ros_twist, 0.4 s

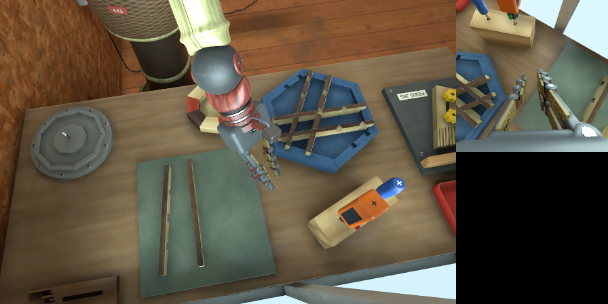R 680 512 110, 30 42 -86, 82 -58 0, 22. Camera 898 464 702, -40 -8 -91, -14 99 -2

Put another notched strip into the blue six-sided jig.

twist: {linear: {x: 0.202, y: -0.201, z: -0.019}, angular: {x: 0.21, y: -0.24, z: -0.89}}
gripper: {position: 0.022}
